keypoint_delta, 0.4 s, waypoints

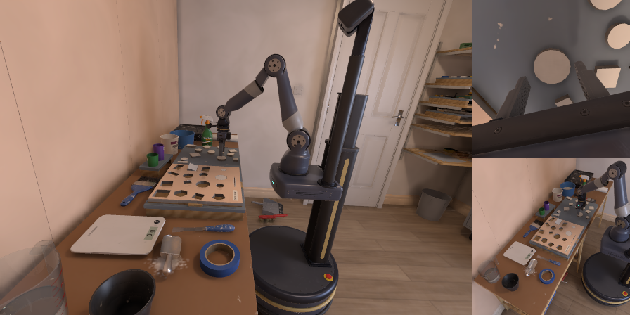R -55 386 1160, 0 100 0, 9 0 100, 65. Base. Camera 484, 2 34 94, 100 -7 0

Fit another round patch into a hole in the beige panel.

R500529501 B500500500
